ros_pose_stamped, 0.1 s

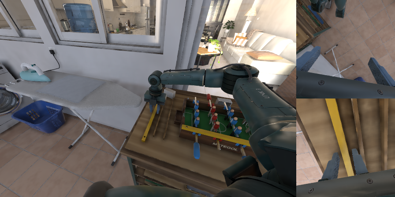R 516 -238 38, -1 0 -100, -65 -76 1, 30. L 267 231 393, 0 0 -100, 0 100 0, 110. Base. Head -22 38. Camera 110 -33 480, 73 -30 -61, -37 -93 0
right_pose: {position: {x: 0.5156, y: -0.2381, z: 0.0376}, orientation: {x: 0.939, y: -0.345, z: -0.005, w: 0.001}}
right_gripper: {position: 0.0298}
left_pose: {position: {x: 0.2666, y: 0.2315, z: 0.3934}, orientation: {x: -0.001, y: 1.000, z: 0.000, w: 0.000}}
left_gripper: {position: 0.1100}
base: {forward: 0.0000, left: 0.0000, turn_left: 0.000}
head: {pan: -0.384, tilt: 0.661}

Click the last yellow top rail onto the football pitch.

right_pose: {position: {x: 0.5156, y: -0.2381, z: 0.0256}, orientation: {x: 0.938, y: -0.346, z: -0.003, w: 0.001}}
left_pose: {position: {x: 0.2663, y: 0.2316, z: 0.3937}, orientation: {x: 0.000, y: 1.000, z: 0.000, w: 0.000}}
base: {forward: 0.0000, left: -0.0001, turn_left: 0.000}
head: {pan: -0.382, tilt: 0.661}
